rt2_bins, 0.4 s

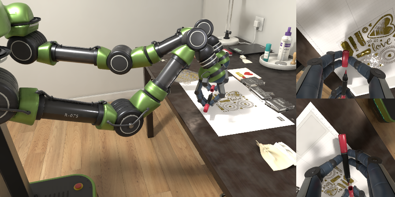R 722 -117 814, -2 5 -100, -80 60 4, 9, tips 0 -14 144, 12 11 147, -12 12 147. L 794 -13 814, -9 -4 -100, 80 -60 -5, 9, tips 0 12 144, 12 -13 147, -12 -13 146. Camera 354 -815 1252, 18 86 -48, 97 -22 -4

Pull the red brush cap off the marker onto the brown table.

0 164 144 128 126 129 141 255 128 128 128 128 128 128 128 128 128 85 153 128 128 128 128 255 128 129 129 128 128 128 128 129 128
